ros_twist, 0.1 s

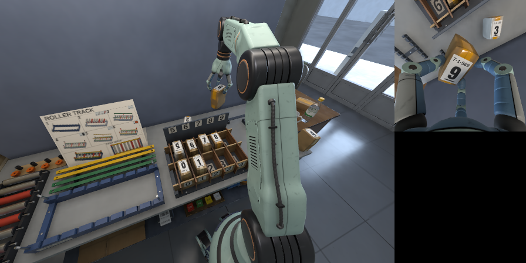R 535 -247 1171, 5 2 -100, 94 33 6, 56, tips 0 -40 147, 28 19 146, -27 20 146. Base. Head -30 47. Camera 41 170 1528, 58 -34 -74, -51 -86 0

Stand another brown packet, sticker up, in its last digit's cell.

twist: {linear: {x: -0.131, y: 0.026, z: 0.057}, angular: {x: 0.02, y: 0.01, z: 0.70}}
gripper: {position: 0.041}
thumb: {thumb_x: 0.000, thumb_y: 0.000, thumb_z: 0.000}
index: {index_x: 0.000, index_y: 0.000, index_z: 0.000}
middle: {middle_x: 0.000, middle_y: 0.000, middle_z: 0.000}
cmd_vel: {linear: {x: 0.000, y: 0.000}, angular: {z: 0.00}}
head: {pan: 0.00, tilt: 0.00}
